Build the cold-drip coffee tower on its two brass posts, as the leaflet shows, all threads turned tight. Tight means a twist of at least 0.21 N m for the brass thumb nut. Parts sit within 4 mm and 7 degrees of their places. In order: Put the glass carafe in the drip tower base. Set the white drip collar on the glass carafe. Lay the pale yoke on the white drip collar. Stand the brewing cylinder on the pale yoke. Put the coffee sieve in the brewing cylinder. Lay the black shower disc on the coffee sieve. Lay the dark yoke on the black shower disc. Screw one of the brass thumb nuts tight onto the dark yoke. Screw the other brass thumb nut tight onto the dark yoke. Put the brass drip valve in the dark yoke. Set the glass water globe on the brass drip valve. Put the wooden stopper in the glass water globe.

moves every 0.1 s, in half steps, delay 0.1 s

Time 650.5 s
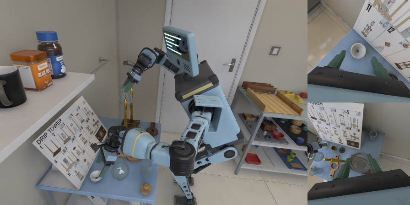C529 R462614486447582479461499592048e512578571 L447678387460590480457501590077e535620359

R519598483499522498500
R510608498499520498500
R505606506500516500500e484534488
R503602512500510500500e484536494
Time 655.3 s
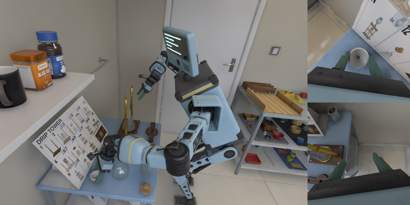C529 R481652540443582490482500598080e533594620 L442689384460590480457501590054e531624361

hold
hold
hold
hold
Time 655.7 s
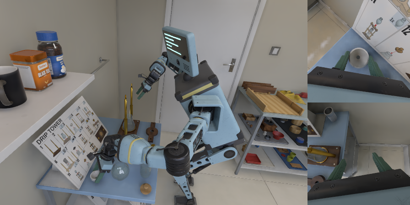C529 R479654546444582490482500598080e535595623 L442689384460590480457501590054e531624361

L501478506
L505454515500502500500
L509432531500504500500
L514418546500506500500e496476502
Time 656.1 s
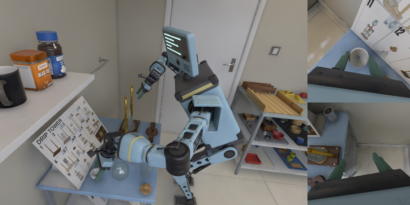C529 R479653546444582490483499598080e535595623 L442684386460590480457501590054e532623361

L520416559499512498500e495472502
L527422565499520498500e498476501
L537432569500524500500e502482499
L546440569500524500500e504484498
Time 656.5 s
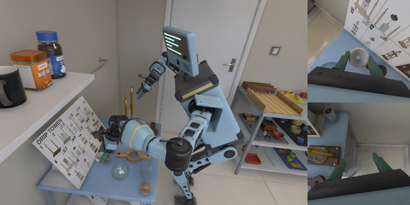C529 R479654546444582490483499598080e535595623 L446668396459590483464501593054e531618361

L555450574500524500500e504486498
L560460576502524499500
L563468577502524499500
L565474581499524498500
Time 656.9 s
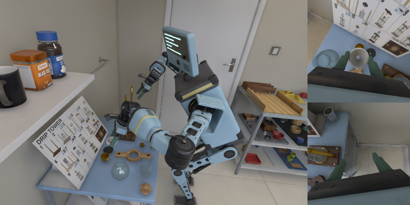C529 R479653546443582490483499598080e535595623 L456656412456589491482501598054e532614361

L561476582499524498500
L558476586502524499500
L553478590502524499500e461478526
L549478594500524500500e452470539
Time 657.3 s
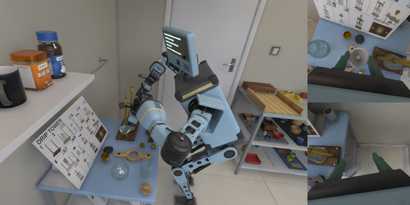C529 R479653546444582490483499598080e535595623 L472649433456590500502501600054e528612364

L541480596499524498500
L533480599501524497500
L522482602502524499500
L511492603500522500500
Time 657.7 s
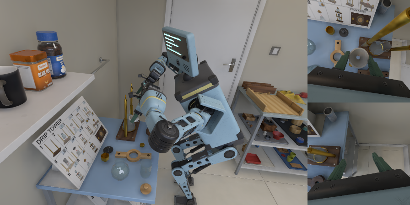C529 R479653546444582491483499598080e535595623 L481644454457590508520501598054e515606374

L490506594500516500500e440490577
L470520584502510499500e452496570
L453538567503506501500
L447550548
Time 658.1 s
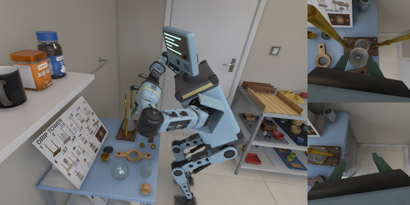C529 R479653546443582491483499598080e535595623 L479645475459590513532501595054e502603391

L455548527
L470538511
L486520502
L496506500
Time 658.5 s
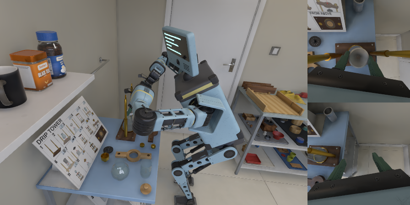C529 R479654546444582491483499598080e535595623 L470654482458590514533501594054e498609398

hold
hold
hold
L500502500
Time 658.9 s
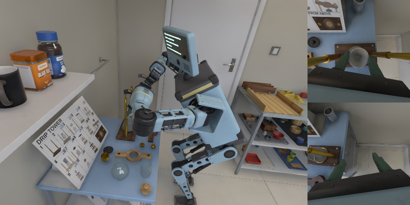C529 R479653546444582490483499598080e535595623 L469656482458590514533501594054e498610398

L498504501
L496506502
L498506501
L498508501
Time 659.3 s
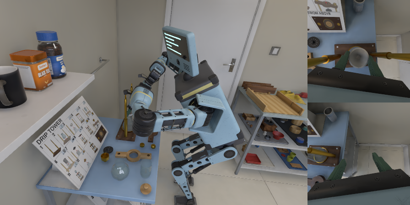C529 R479653546444582490483499598080e535595623 L469656482458590514533501594054e497610398

L500510500
L500510500
L500510500
L500510500
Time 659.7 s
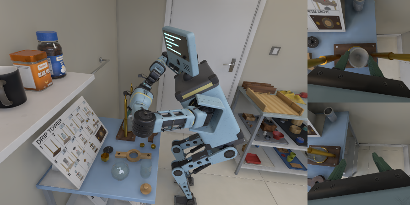C529 R479653546444582490483499598080e535595623 L469658483458590514533501594054e497612398

L500508500
L500504500
L500502500
hold
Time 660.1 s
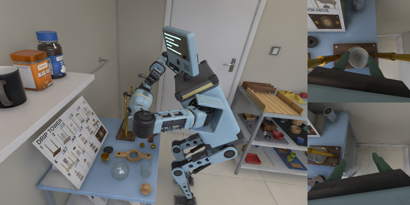C529 R479653546444582490483499598080e535595623 L468660483458590514533501594054e497613398

hold
L500502500499500498514
hold
L500500500500500500500
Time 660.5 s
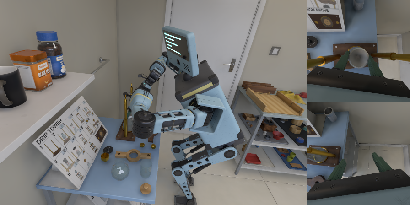C529 R479653546444582490483499598080e535595623 L468660483458590514533501594054e497613398

hold
L504488498
L512470497
L529464487e510472487
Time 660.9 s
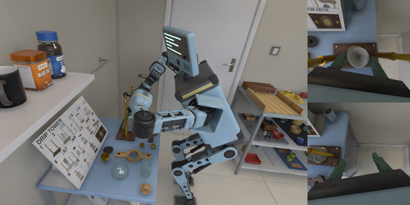C529 R479653546444582490483499598080e535595623 L469660482459590514533500594068e497612398

L550472471499502498500
L560488449497504493511
L557504426494508487500
L547518409493510484520
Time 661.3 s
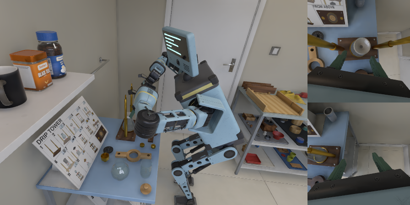C529 R479653546444582490483499598080e535595623 L478654476461591514535500594077e501608391

L532526400492512482500
L519528395492512482511e578518415
L509530393493510484500e584512423
L502534396494508487500
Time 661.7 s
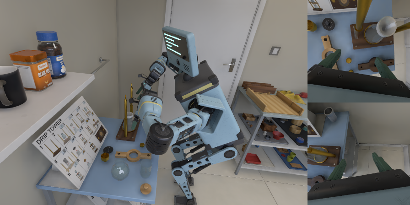C529 R479653546444582490483500598080e535595623 L486658458472595512542500591103e516612373

L496538399494504492500
L497544405497502497500
L499552415
L501554434
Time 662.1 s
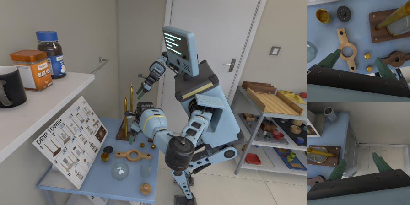C529 R479654546444582490483500598080e535595623 L486667432481598510547500588104e535617360

L503548462
L501534482
L499516494
hold
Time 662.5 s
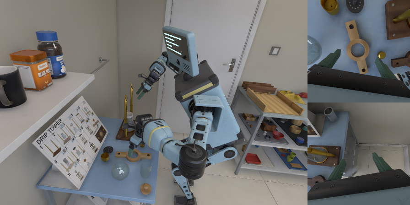C529 R479653546444582490483499598080e535595623 L487677422481598510547500588104e544620355

hold
L499510503
L495522504
L493534503
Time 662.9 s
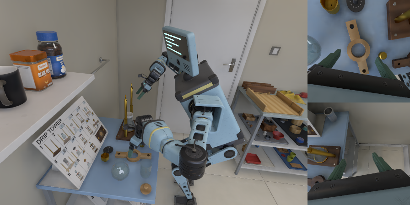C529 R479653546444582490483499598080e535595623 L487679422481598510547501588104e544620356

L491540504
L493536503
L495530502
L495520502501498502500
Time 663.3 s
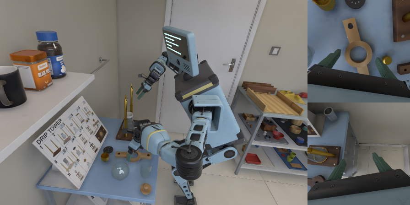C529 R479653546444582491483499598080e535595623 L485687423481598509547501588104e541622357

L496512502
hold
L500502500
L500500500500500500465
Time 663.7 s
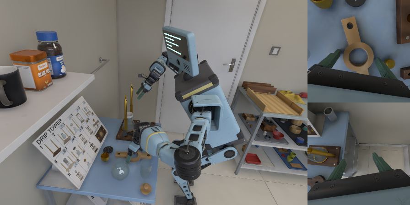C529 R479653546444582490483499598080e535595623 L484690423480598510546501589104e541623357

hold
hold
hold
hold
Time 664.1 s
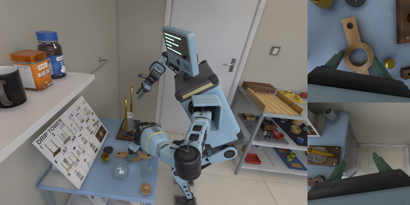C529 R479653546444582490483499598080e535595623 L484690423480598510546501589086e541623357

hold
hold
hold
L501476506
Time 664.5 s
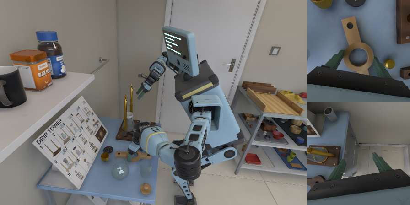C529 R479653546444582490483499598080e535595623 L484690423480598510546501589085e541623357

L503450516
L506426532498498501500e474478511
L507414545497492499500e458472519
L508408551499474498500e448470526
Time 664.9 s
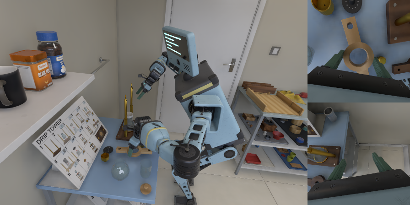C529 R479653546444582491483499598080e535595623 L485682426480598509546501589085e538620358

L508408553500458500500
L508406553500448500500
L509408551500444500500
L508408551500442500500e435442560
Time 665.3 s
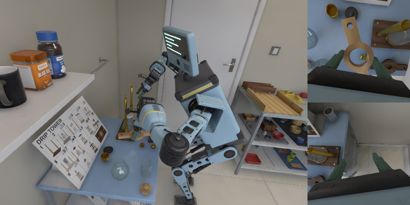C529 R479653546444582491483499598080e535595623 L486659439478597503518501598085e525613365

L508406551500442500500e440434566
L505406550500444500500e448434569
L501408552500444500500e457430574
L497410556502442499500
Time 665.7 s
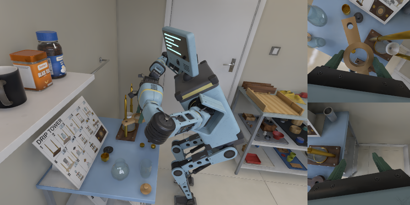C529 R479653546444582491483499598080e535595623 L488638450478597493474502597085e512600379

L493410558500442500500
L487412559500444500500
L481416561500444500500
L470424566501452502500
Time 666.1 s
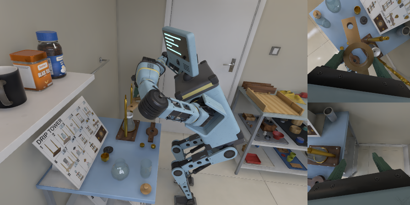C529 R479653546444582491483499598080e535595623 L486618463483597484435501576085e505584398

L458434567501462502500
L444458560501478502500
L439486549501492502500e490488566
L448512534e490502542
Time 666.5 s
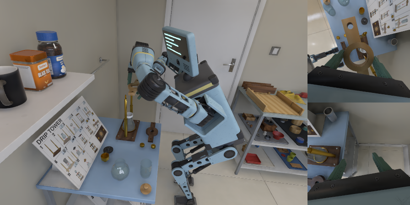C529 R479653546444582491483499598080e535595623 L479604475488597480416501555085e503575417

L462526519
L481520506
hold
hold
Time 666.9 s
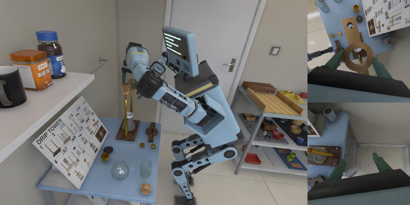C529 R479654546444582491483499598080e535595623 L469607482488597480415501553085e501576424

L500502500
L500506500
L499510498499498503500
L499510498
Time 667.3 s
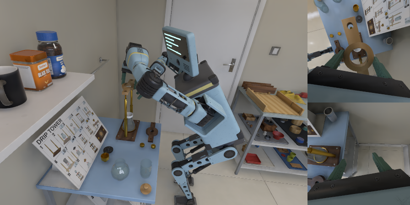C529 R479653546444582490483499598080e535595623 L469607482488597480416500554085e501577423

L502510499500500500500
L500510500
L500510500
L500510500
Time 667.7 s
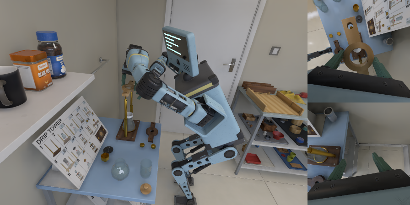C529 R479653546444582490483499598080e535595623 L469610482487597480415500553085e500578423

L500508500
L500508500
L500510500
L500510500
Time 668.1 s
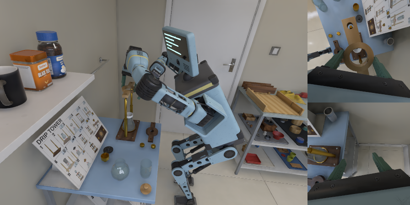C529 R479653546444582490483499598080e535595623 L469612482487597480415500553085e500579422

L500510500
L500510500
L500508500
L500508500
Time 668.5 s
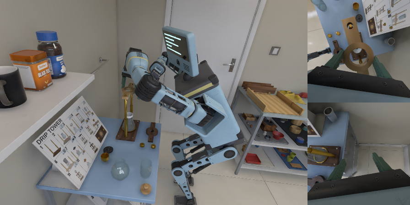C529 R479653546444582490483499598080e535595623 L469614482487597480415500553085e499580422

L500510500
hold
L498502501
L497500499
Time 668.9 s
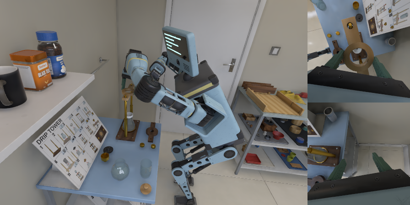C529 R479653546444582490483499598080e535595623 L469616482487597480415500553085e499581421

L501500497
L503500497
L505500498
L504500500
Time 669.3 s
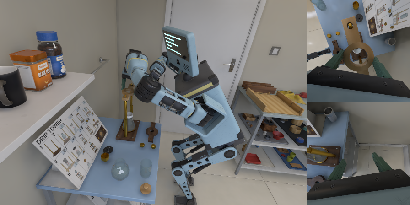C529 R479653546444582490483499598080e535595623 L469616482487597480415500553085e499581421

L503502503
L500502504
L498502505
L495502502
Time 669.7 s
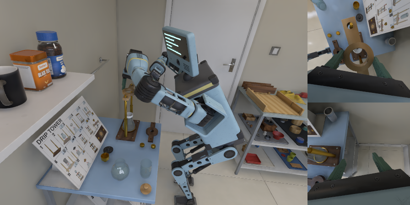C529 R479653545444582490483499598080e535595623 L470616482487597480415500553085e499581421

hold
L499504498
L501504497
L501504497
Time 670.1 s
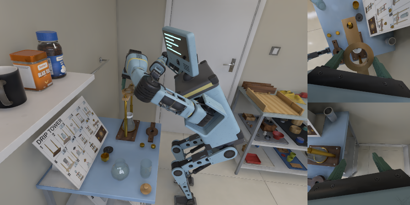C529 R479653546444582490483499598080e535595623 L469617482487597480415500553085e499581421

L502504499
hold
L500502500
hold
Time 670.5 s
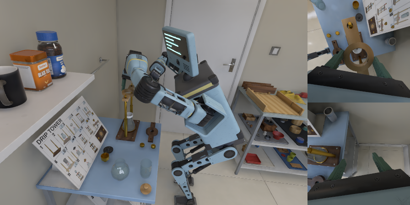C529 R479653546444582490483499598080e535595623 L469618482487597480415499553085e499582421

hold
L502512499
L502526499
L502542499e495514494
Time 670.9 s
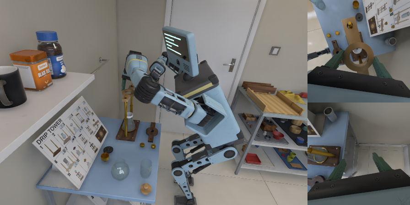C529 R479653546444582490483499598080e535595623 L469619482487597480415499553085e498582421

L502554499e492520493
L503562501e490526492
L503568501e488532492
L502568499e490532492
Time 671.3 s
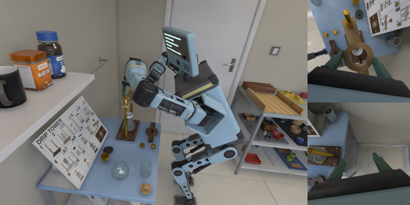C529 R479653546443582490483499598080e535595623 L469630482486597480415499553085e497587419

L502566499e490530493
L503554501e491526500
L503546501e493522499
L502536499
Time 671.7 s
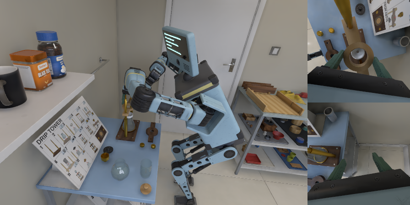C529 R479653546444582490483499598080e535595623 L469644482486597480416499554085e494593418

L502522499
L503514501
L503510501
hold
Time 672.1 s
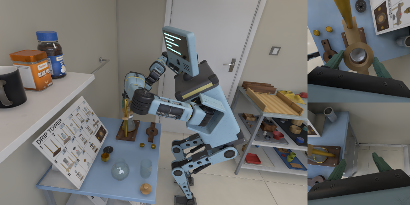C529 R479653546444582490483499598080e535595623 L469650482486597480416499554085e494596418

hold
hold
L502500499500498500513
hold
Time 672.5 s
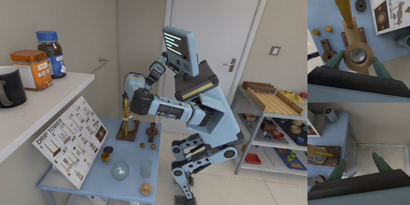C529 R479654546444582490483499598080e535595623 L469650482486597480416499554085e493596418

hold
hold
R488502492 L502488499
R464502479 L505466496
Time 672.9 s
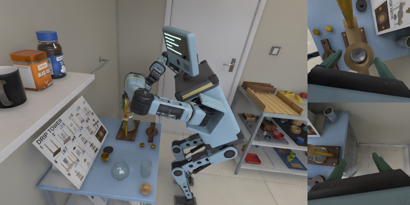C529 R479653546444582490483499598080e535595623 L470650482486597480415499553098e493596418

R440504463501498502500 L515448480
R421508450500494504500 L530436460
R413508443499490507500e447504445 L545442443501502497494e528470441
R410508442497488508500e450506443 L556458429e535476427
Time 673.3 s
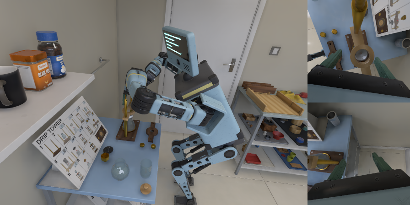C529 R467655538443581489481499598080e526595615 L473640477486597480415499553098e496592413

R410508442498488510500 L559480421501500497485
R409508440498488510500 L558498415
R409508438498486510500 L555512412501500497500
R410510437496486511500 L549520410503502497500
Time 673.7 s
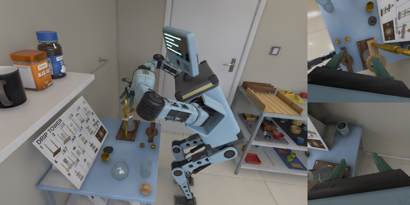C529 R450656527440578484473499596080e515598602 L484634463487597481416499554083e504590395

R413512438496488511500 L540522408503502497500
R413514438495488509500 L534524404503500497500
R417516436497490508500 L527524403503500497497e582538413
R423522440499492507500 L520522403502502495500e586540422
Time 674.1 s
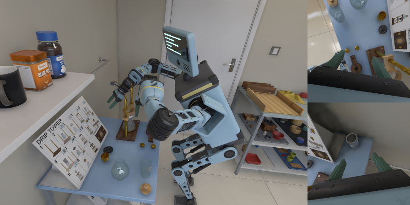C529 R427659511437573475463500593080e507605587 L495639440489598484416500554083e518598374

R434526451 L518522402503502497500e593544430
R450526467499498503500 L513526402503500497500
R470518483 L512534405503500497500
R489510494 L514542408
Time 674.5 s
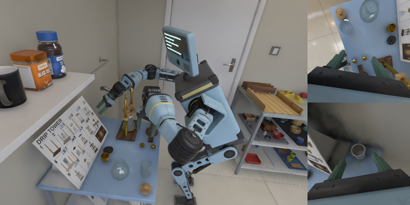C529 R413664500436571472459499591080e502612570 L499645418492599487417501555080e538607359

R497502499 L513550417502502499500
R500500500 L514560428
L513558446
L510550465
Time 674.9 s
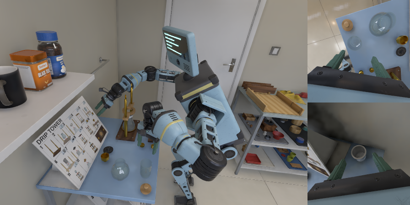C529 R412665499436571472459499591080e501614568 L502654401494599489417501556080e559617352

L505532482
hold
L500502500
hold
